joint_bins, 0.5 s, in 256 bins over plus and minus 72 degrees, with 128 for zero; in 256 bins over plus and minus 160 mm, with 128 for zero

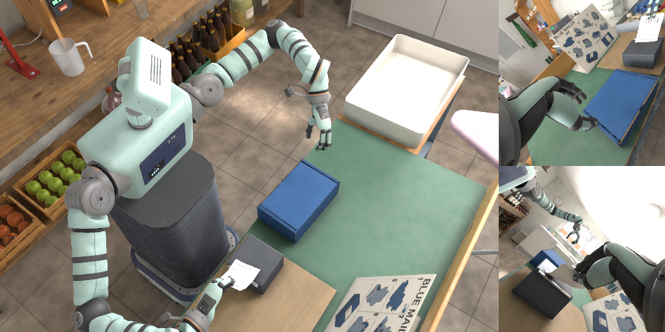R joints 42 51 -7 91 157 -91 -35, 499 -190 149, 0 71 -71, 0 71 71, 0, tips 11 34 103, 18 40 105, 3 44 104. L joints 54 97 -22 115 131 -74 39, 465 279 212, -11 -24 -97, -91 42 0, 40, tips 13 -13 105, 18 -65 105, 3 -65 105. Torso joints 188. Base. Camera 808 -410 1175, -38 43 -82, 80 59 -6

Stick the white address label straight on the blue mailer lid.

140 130 132 131 127 127 145 0 128 128 128 128 128 128 128 128 128 128 128 128 128 128 128 128 125 128 128 128 128 128 128 128 128 128 128 128 128 128
